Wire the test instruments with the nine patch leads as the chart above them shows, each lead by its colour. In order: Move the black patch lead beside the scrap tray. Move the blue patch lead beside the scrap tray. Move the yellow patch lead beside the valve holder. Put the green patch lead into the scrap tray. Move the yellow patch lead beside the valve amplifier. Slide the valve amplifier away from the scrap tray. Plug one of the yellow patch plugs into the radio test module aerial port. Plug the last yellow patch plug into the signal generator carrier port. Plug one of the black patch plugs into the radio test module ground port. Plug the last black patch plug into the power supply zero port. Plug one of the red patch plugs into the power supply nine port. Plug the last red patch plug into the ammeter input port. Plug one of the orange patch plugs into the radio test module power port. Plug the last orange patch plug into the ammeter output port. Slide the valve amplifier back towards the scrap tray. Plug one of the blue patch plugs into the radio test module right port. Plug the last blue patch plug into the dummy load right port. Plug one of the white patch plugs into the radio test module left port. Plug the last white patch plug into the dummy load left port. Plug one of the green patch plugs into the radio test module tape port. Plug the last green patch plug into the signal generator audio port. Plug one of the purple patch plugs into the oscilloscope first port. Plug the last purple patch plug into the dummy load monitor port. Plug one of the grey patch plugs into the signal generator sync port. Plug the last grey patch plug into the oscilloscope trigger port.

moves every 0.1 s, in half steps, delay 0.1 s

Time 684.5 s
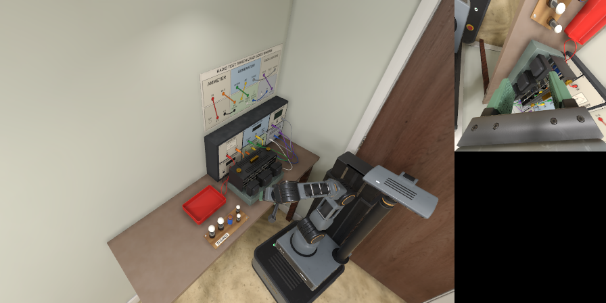C543 R550715404478585548404473503060e634707407

hold
hold
hold
hold
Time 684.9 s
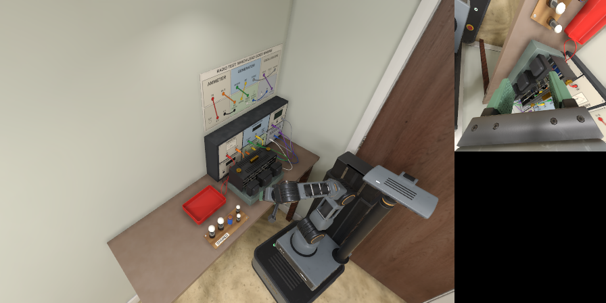C543 R550715404477585548404473503060e634707407

hold
hold
hold
hold
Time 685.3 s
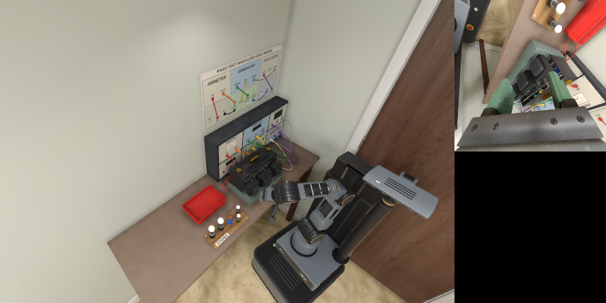C543 R550715404477585548404473503060e634707407

done
